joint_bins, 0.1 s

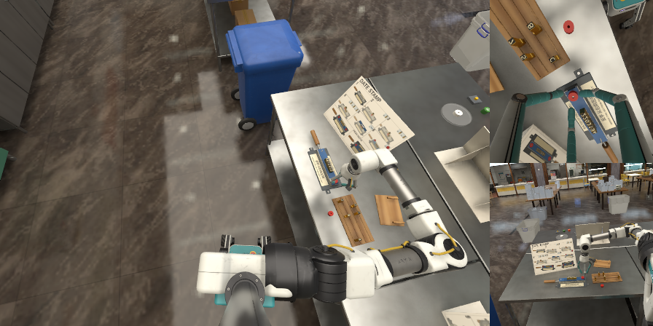R joints 23 77 -34 99 -109 78 152, 443 -472 946, 10 -7 -99, 70 71 2, 38, tips 0 -25 199, 21 13 199, -22 13 200. Torso joints 495. Base. Camera 36 -10 1997, 42 2 -91, 4 -100 -1

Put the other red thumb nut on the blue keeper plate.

122 138 125 140 122 116 112 55 128 128 128 128 128 128 128 128 128 128 128 128 128
